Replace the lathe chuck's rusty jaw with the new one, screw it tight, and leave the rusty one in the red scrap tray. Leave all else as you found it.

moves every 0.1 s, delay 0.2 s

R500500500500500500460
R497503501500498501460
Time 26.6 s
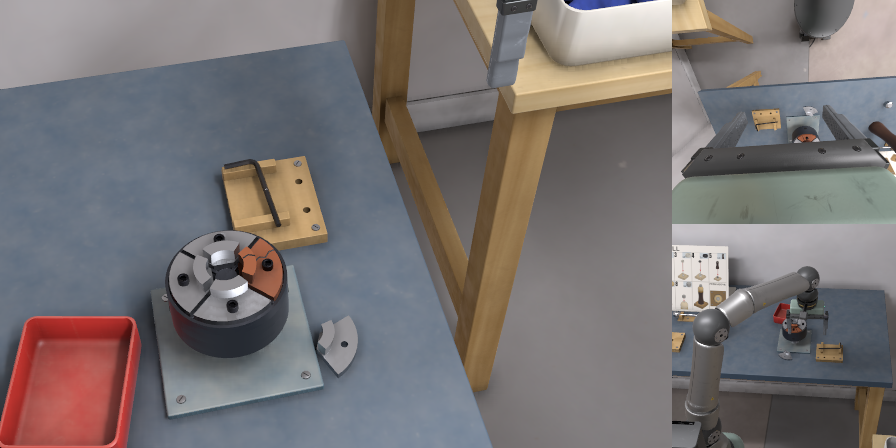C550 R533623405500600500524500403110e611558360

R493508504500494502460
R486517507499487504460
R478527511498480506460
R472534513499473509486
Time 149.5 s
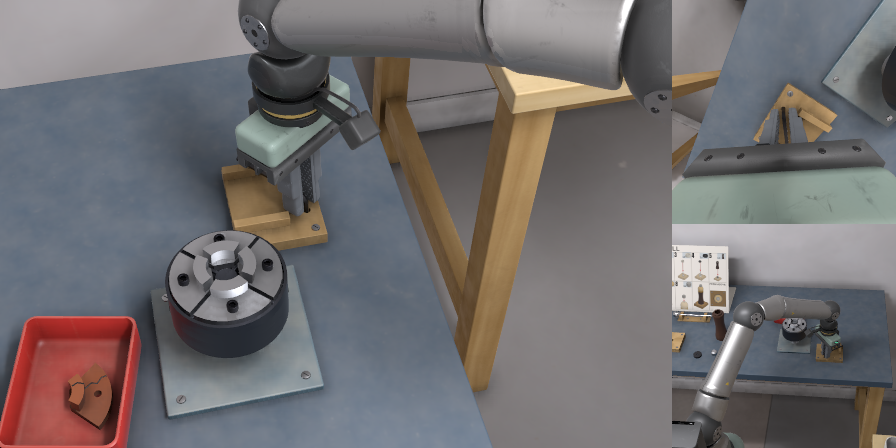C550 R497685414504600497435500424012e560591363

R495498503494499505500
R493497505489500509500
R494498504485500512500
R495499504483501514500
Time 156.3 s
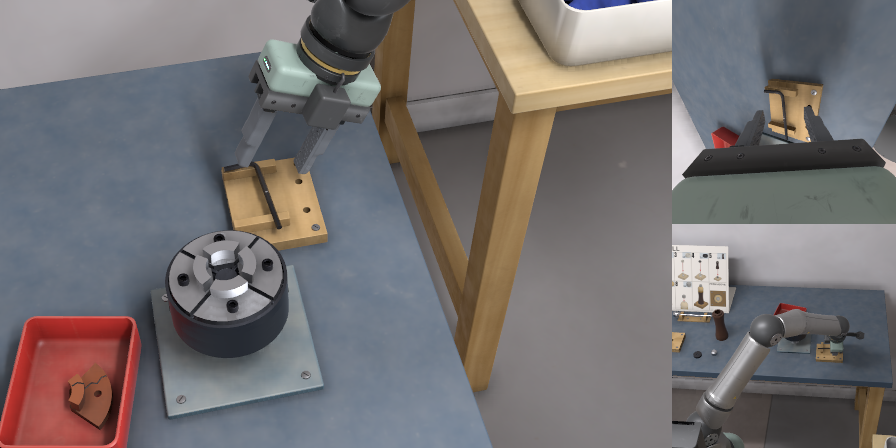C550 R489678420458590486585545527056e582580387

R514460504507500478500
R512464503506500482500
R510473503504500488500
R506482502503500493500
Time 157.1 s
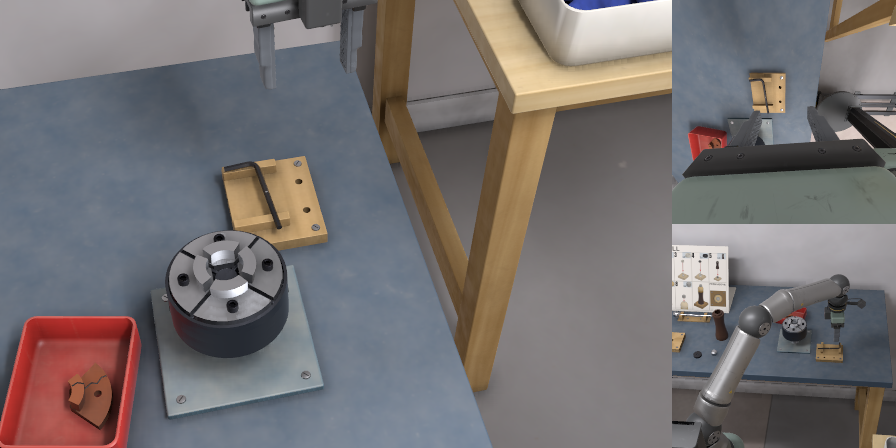C550 R499650423499600500595501531066e576579376

hold
hold
hold
hold
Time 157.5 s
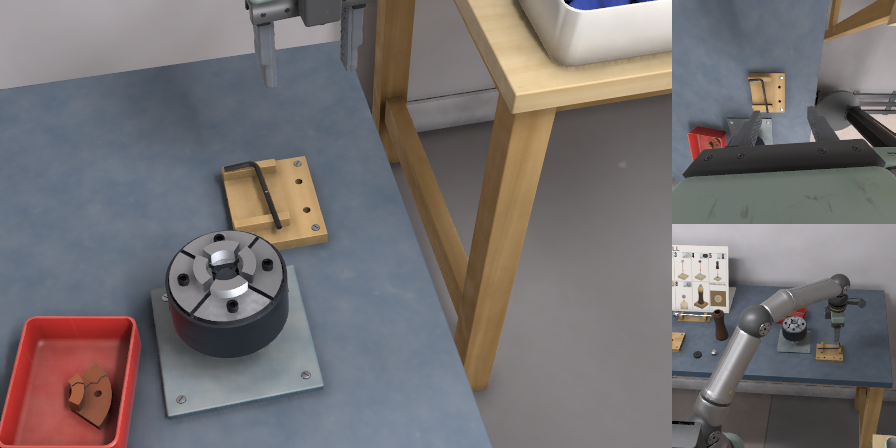C550 R499649423500600499595501531066e576579377

hold
hold
hold
hold
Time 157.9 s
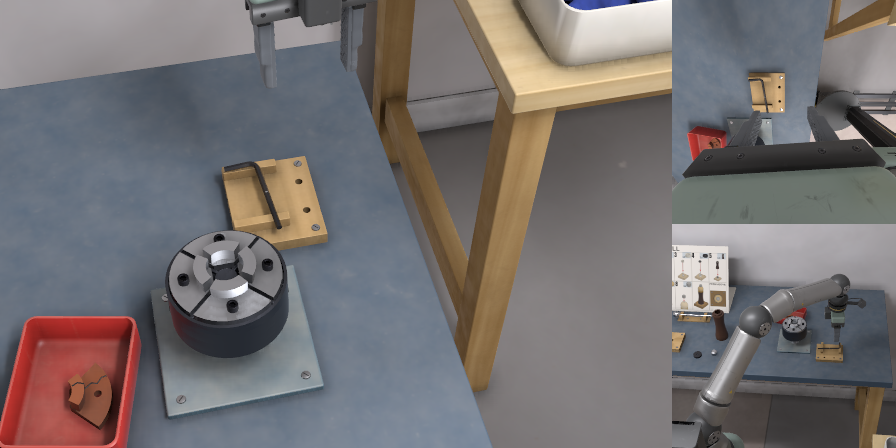C550 R499650423500600499595501531066e576579377

done
